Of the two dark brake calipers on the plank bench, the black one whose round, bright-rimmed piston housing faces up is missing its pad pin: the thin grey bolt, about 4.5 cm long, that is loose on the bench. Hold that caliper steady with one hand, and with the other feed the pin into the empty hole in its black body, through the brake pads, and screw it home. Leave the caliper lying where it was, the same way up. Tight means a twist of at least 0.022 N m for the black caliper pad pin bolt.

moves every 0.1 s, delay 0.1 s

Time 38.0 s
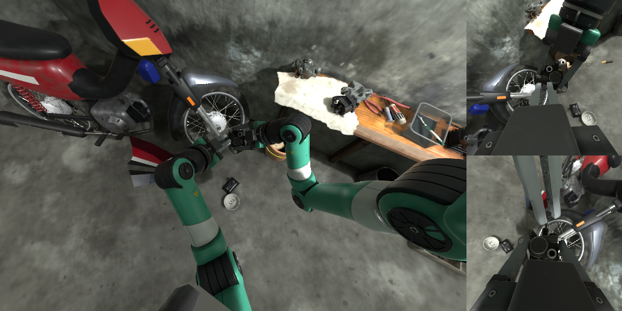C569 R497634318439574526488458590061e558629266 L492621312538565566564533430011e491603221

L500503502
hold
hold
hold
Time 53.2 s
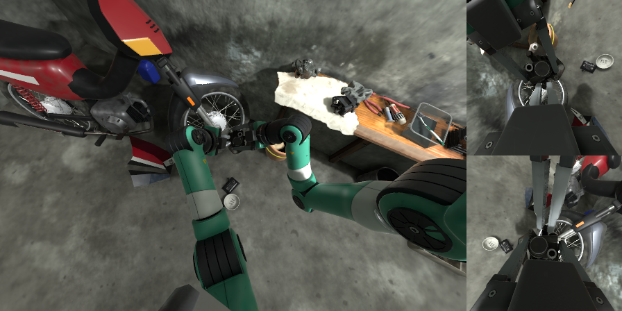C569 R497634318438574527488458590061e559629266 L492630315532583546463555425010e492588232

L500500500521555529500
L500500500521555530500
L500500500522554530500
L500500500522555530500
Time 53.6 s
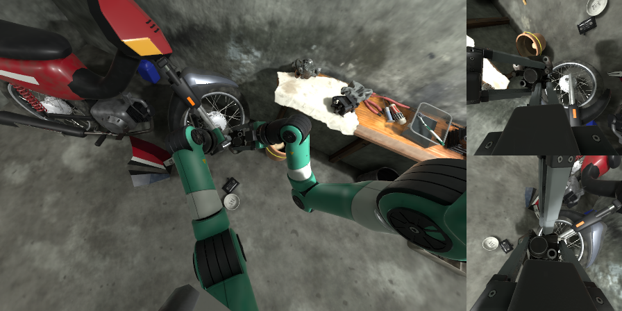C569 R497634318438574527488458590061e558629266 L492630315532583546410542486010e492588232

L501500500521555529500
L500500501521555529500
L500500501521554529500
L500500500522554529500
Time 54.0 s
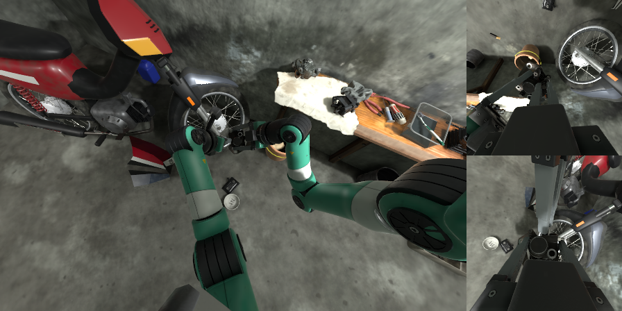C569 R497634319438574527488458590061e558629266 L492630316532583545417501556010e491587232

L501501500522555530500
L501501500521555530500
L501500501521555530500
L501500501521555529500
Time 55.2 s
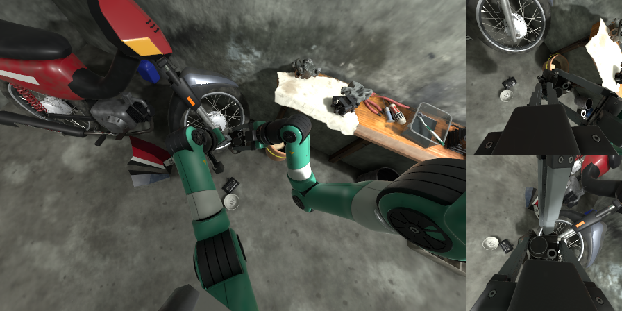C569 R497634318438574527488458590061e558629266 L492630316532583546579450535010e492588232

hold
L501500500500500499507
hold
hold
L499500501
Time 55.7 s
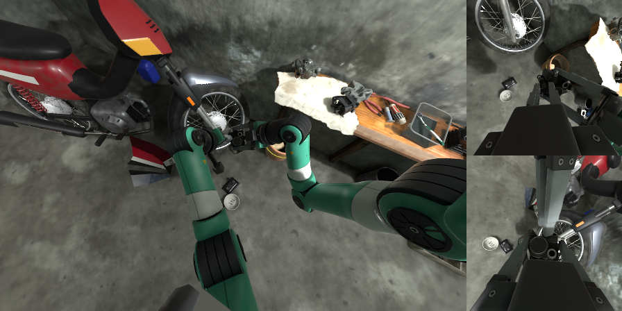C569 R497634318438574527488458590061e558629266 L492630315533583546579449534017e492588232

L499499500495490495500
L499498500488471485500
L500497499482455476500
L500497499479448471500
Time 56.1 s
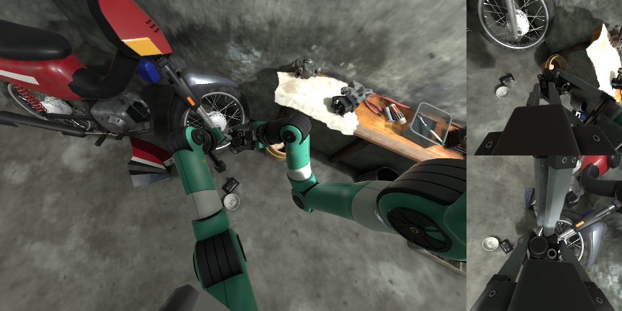C569 R497634318438574527488458590061e558629266 L492629315532583545563445555017e492588232

L500498499479446470500
L499499500478446471500
L500500500478446471500
L500499500478446471500
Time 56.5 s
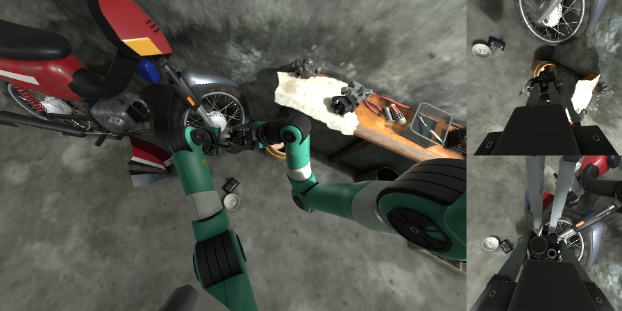C569 R497634318438574527488458590061e558629266 L492629315533583545501452588017e491588232

L500499500479445470500
L500500501479445471500
L500500501479445471500
L500500501478445471500
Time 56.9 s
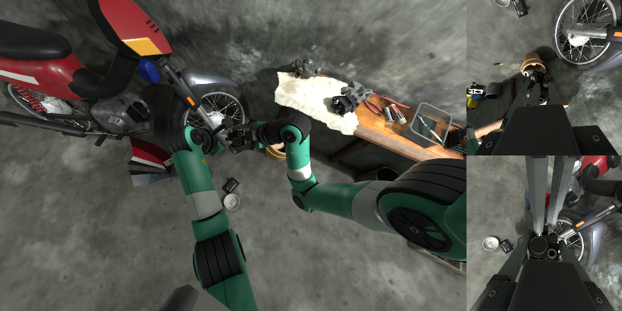C569 R497634318438574527488458590061e558629266 L492629315533583545424495565017e492588232

L500500500478445470500
L500500500479445470500
L500500500479446471500
L500500501479446471500
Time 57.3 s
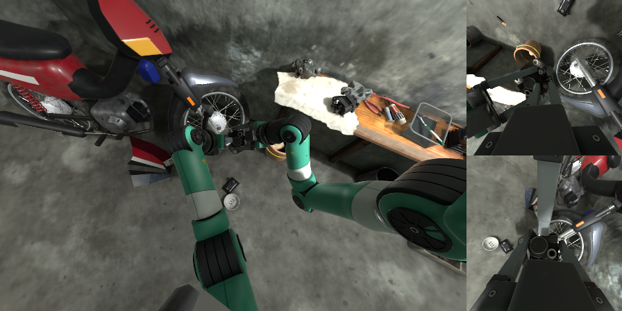C569 R497634318438574527488458590061e558629266 L492629315533583545407538498017e492588232

L500499501478446471500
L499499501478445471500
L499500500478445471500
L500500500479445471500
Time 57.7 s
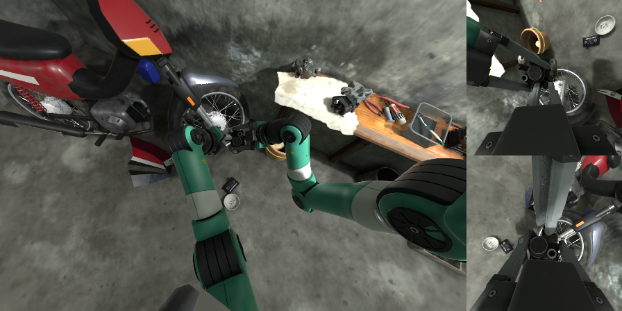C569 R497634318438574527488458590061e558629266 L492629315533583545452555432017e491588232

L500500500479445470500
L500500501479445470500
L500500501478446470500
L500501502478446471500
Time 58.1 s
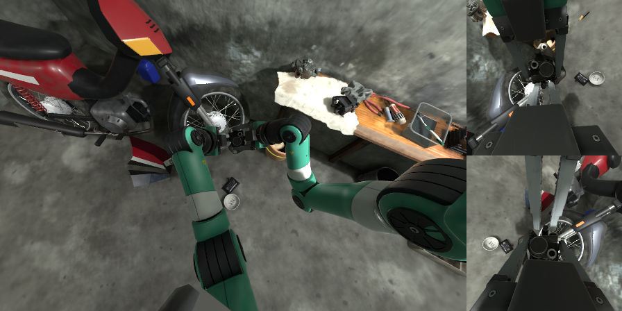C569 R497634318438574527488458590061e558629266 L492629315533583545529537412017e491588232

L500502502478446471500
L500503502478445471500
L500502501478445470500
L500501501479445471500
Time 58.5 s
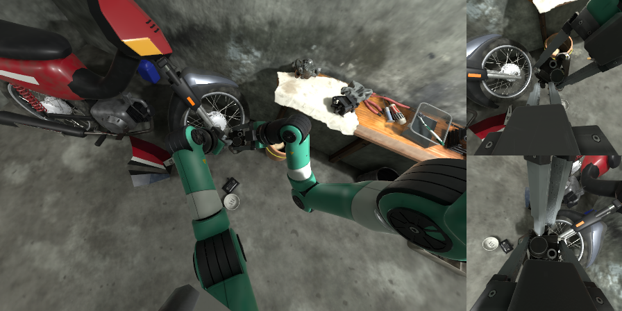C569 R497634318438574527488458590061e558629266 L492630315533583545586493450017e492587232

L500500501483456476497
L500500501490475486500
hold
L500500500499498499497
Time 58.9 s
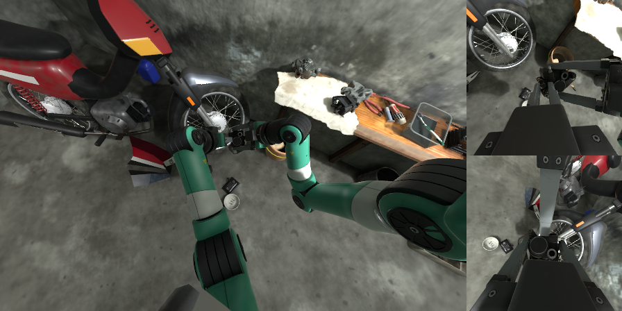C569 R497634318438574527488458590061e558629266 L492630315533583545593464498014e491587232

L500500500
L501500500500500500497
hold
hold
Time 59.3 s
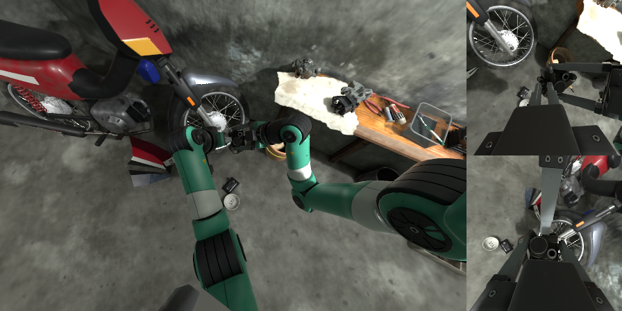C569 R498634318438574527488458590061e558629266 L492630315532583545593464499011e492588232

L500499500504511506500
L500500500512530515500
L500500500518546524500
L501500501521553528500
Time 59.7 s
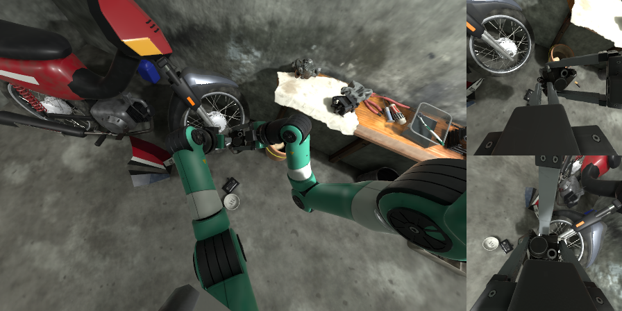C569 R497634318438574527488458590061e558629266 L492630315533583545593481468011e491588232

L501500501521555530500
L501500501522555530500
L501500500522556529500
L501500500522555529500
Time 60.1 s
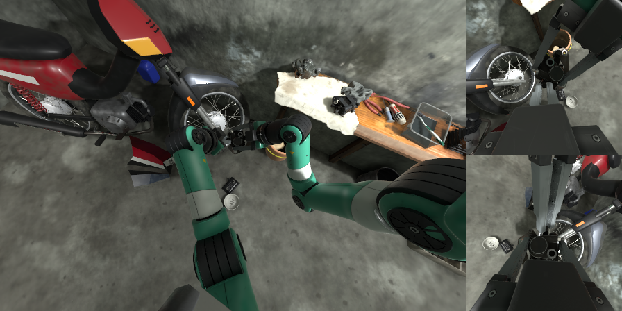C569 R498634318438574527488458590061e558629266 L492630315532583545549526417010e491588232

L501500500521555529500
L501500500522555530500
L501500500522556530500
L501500500522556530500
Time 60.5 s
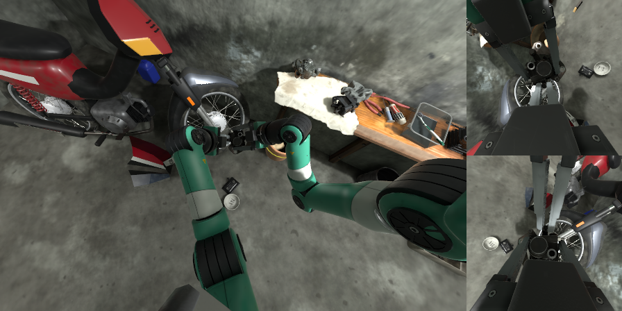C569 R498634318438574527488458590061e559629266 L492630316532583545472554421010e492588232

L501500500521556530500
L500500500521555529500
L500500500522555529500
L500500500522555529500
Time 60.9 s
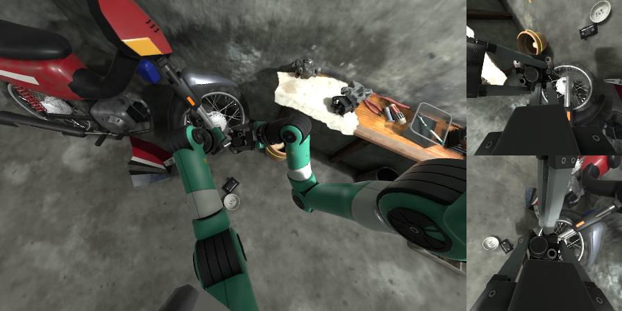C569 R497634318438574527488458590061e559629266 L492630316532583545414546477010e492587232

L500500500522555529500
L501500500521555529500
L501500500521555529500
L501500500521555530500
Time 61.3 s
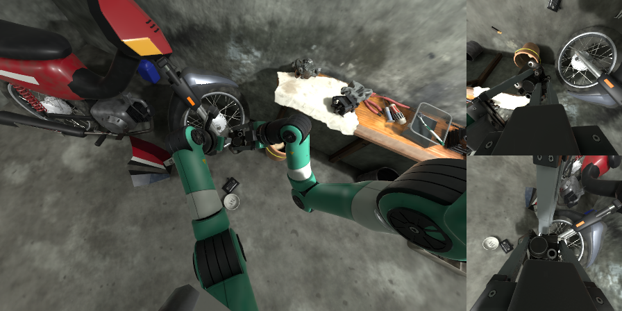C569 R497634318438574527488458590061e558629266 L492630315532583545413507549010e491587232

L501500500522555529500
L501500500522555529500
L501501500521555529500
L501501500521555529500
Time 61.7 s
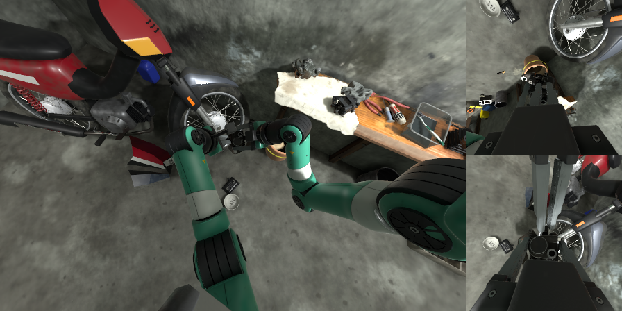C569 R497634318438574527488458590061e558629266 L492630315532583546470463588010e492588232

L501501500521555529500
L501500500521555529500
L501500500521555530500
L501500500521555530500
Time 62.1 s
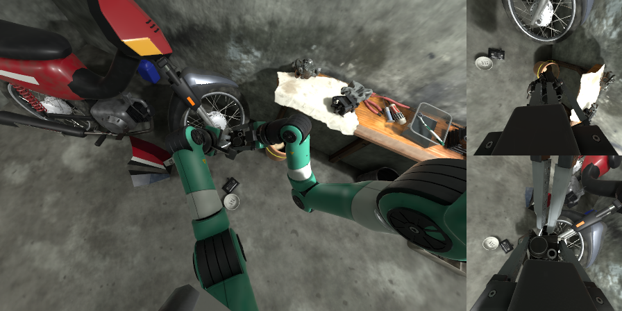C569 R497634318438574527488458590061e558629266 L492630316532583545547444569010e492587232

L501500500517545524500
L500500500510526513500
hold
hold
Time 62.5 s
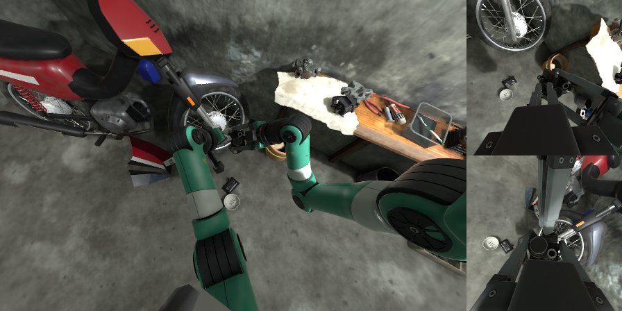C569 R497634318438574527488458590061e558629266 L492630316533583545579450535010e491587232

hold
L501500500500500500507
hold
hold
hold
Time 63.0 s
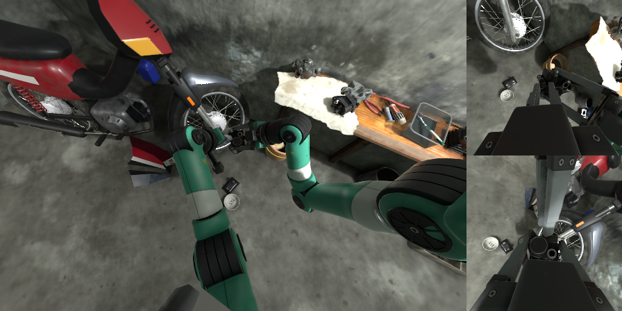C569 R497634318438574527488458590061e558629266 L492630315533583545580450534017e492588232

L499500500499497498500
L499499500492480489500
L499498499485462480500
L500497499480450473500
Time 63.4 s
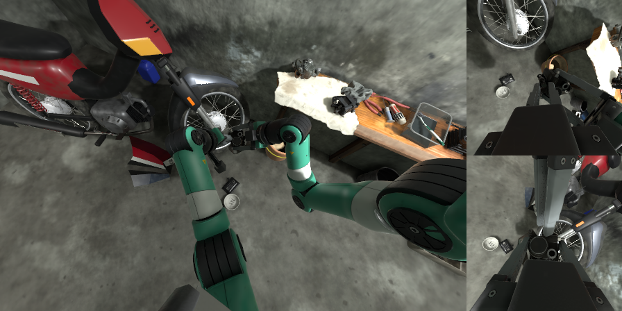C569 R497634318438574527488458590061e558629266 L492630315533583545563445555017e492588232

L500497499479447471500
L500498500479446471500
L500499500479445471500
L500500501478445471500
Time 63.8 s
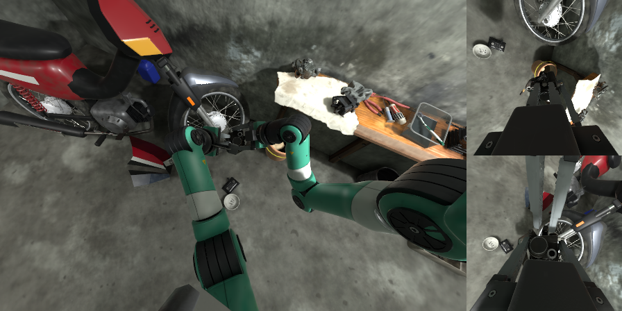C569 R497634318438574527488458590061e558629266 L492629315532583545492455589017e492588232

L500500501479445470500
L500500501479445470500
L500500500479445470500
L500500500479446471500
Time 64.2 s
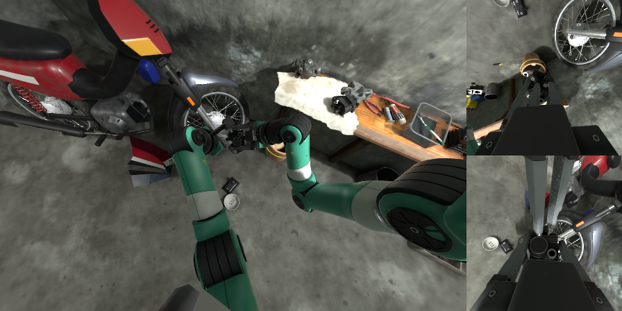C569 R497634318438574527488458590061e558629266 L492629315532583545424494565017e492588232

L500500501479446471500
L500500501479446471500
L500499501478445470500
L499499500478445470500
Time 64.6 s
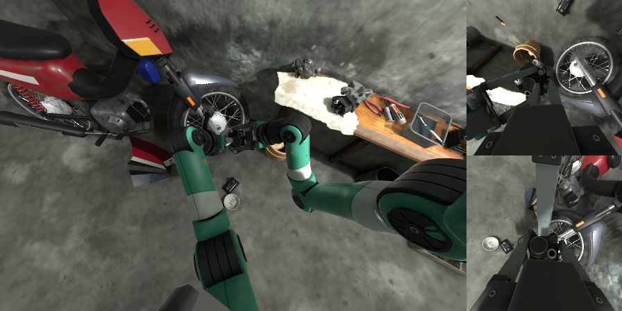C569 R497634318438574527488458590061e558629266 L492629315532583545406532508017e492588232

L499500500479445470500
L500500500479445471500
L500500501479445471500
L500500501478446471500
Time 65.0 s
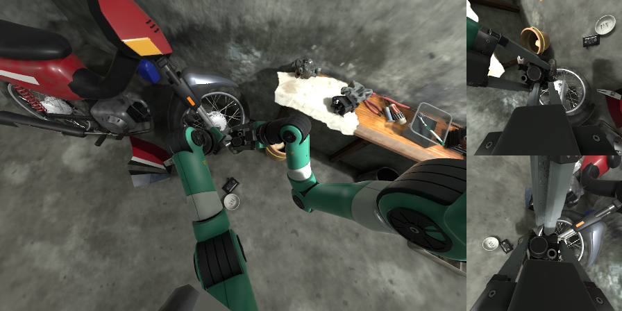C569 R497634318438574527488458590061e558629266 L492629315532583545452556432017e492589231

L500500501478446470500
L500499500479445470500
L500500500479445471500
L500501501478445471500
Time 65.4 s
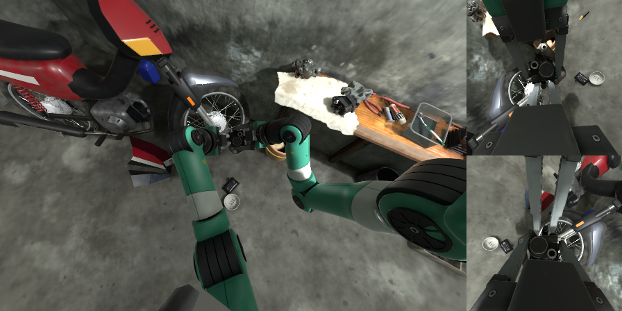C569 R497634318438574527488458590061e558629266 L492629315532583545519541411017e492588232

L500502502478446470500
L500502502479446470500
L499503502479445471500
L500502501478445471500
